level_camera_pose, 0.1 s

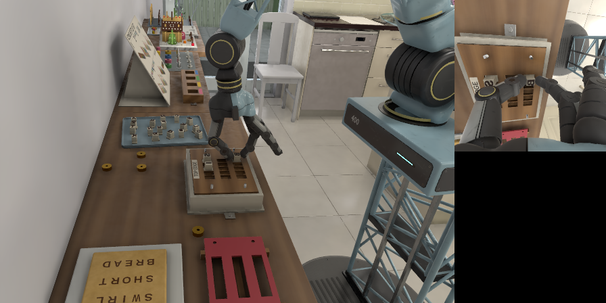R 54 468 850, 16 99 2, 98 -16 15, 17, tips 0 -20 175, 30 106 171, 0 20 178, -30 106 171. Base. Camera 545, 3 48 87, 100 -7 0
R514617462516599502598484515017t500500500i500500500m500500500r500500500 B500500500

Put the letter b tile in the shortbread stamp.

R513617463516599502598483515021t500496500m500501499
